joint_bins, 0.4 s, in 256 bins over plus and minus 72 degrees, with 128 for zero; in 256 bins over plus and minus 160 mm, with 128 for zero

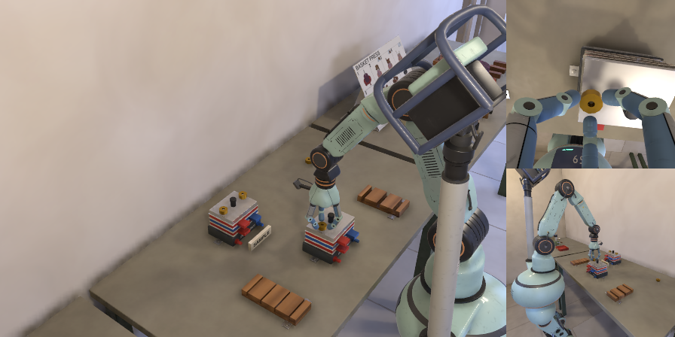R joints 1 15 124 0 35 111, 386 -6 131, 1 0 -100, -38 -93 0, 31, tips 0 -22 147, 20 12 146, -22 12 147. Torso joints 308. Base. Camera -297 1160 1269, 52 -64 -57, -78 -62 -2

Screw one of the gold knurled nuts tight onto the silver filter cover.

128 128 128 127 128 45 57 128 128 128 129 128 129 128 128 128 128 128 128 128
